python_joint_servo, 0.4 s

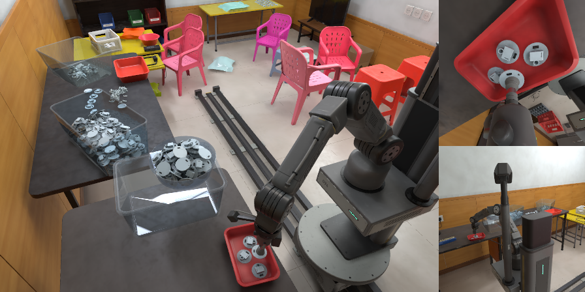R joints -1 38 26 84 -19 55 -121, 600 177 37, 11 4 -99, -46 -88 -9, 0. Torso joints 290. Base. Camera 844 523 769, -26 -72 -65, -94 35 -1
arm.servo_j([-0.011, 0.670, 0.448, 1.463, -0.339, 0.963, -2.118])
arm.gripper.move(0.000)
torso.move(0.290)
base.move(0.000, 0.000, 0.000)

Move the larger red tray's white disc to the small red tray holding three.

arm.servo_j([-0.026, 0.727, 0.436, 1.437, -0.352, 0.970, -2.113])
